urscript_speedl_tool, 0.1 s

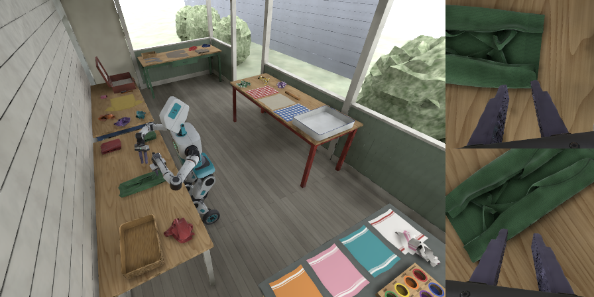R -805 1360 1482, 0 94 -35, -96 10 26, 37. L -633 1369 1345, -20 95 25, 76 -2 65, 34. Base. Camera 1506, -3 64 77, 100 5 0

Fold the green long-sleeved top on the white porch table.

speedl(in_tool([-0.031, -0.019, 0.005, 0.05, -0.08, 0.69]), a=5) # right
rq_move(182) # right
speedl(in_tool([0.002, 0.002, 0.012, -0.04, 0.01, 0.14]), a=5) # left
rq_move(187) # left
set_base([0.000, 0.000, 0.00])
